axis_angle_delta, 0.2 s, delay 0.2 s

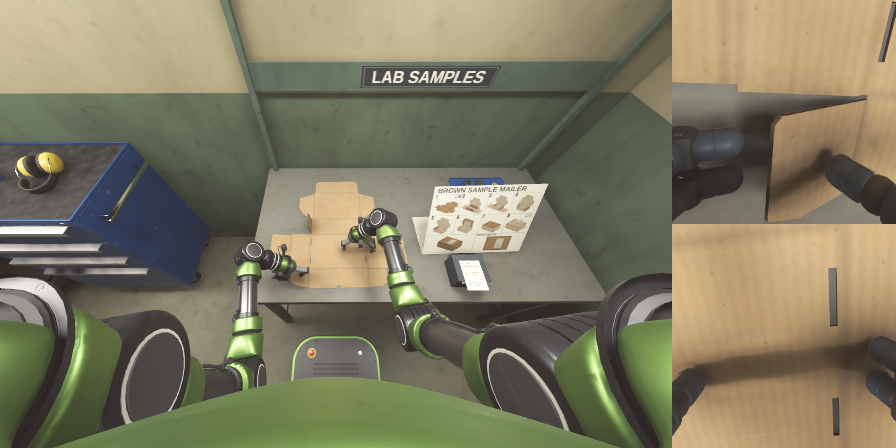R 518 -92 18, 1 0 -100, 0 -100 0, 101, tips 0 -59 145, 12 60 146, -12 59 146. L 396 166 19, 0 -18 -98, 1 -98 18, 44, tips 0 31 129, 12 -30 131, -12 -30 131. Base. Head 0 58. Camera 99 1 887, 53 0 -85, 0 -100 0

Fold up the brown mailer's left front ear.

right position: -0.2 -0.1 -0.9; rotation: 0.32 0.76 -0.57 0.5; gripper: 9.9; thumb: 0.0 0.0 0.0; index: 0.0 -0.2 0.1; middle: 0.0 -0.2 0.1
left position: 0.1 -0.8 -1.2; rotation: 0.86 -0.11 0.49 0.1; thumb: 0.0 0.0 0.0; index: 0.0 0.0 0.0; middle: 0.0 0.0 0.0
base: 0.0 0.0 0.0
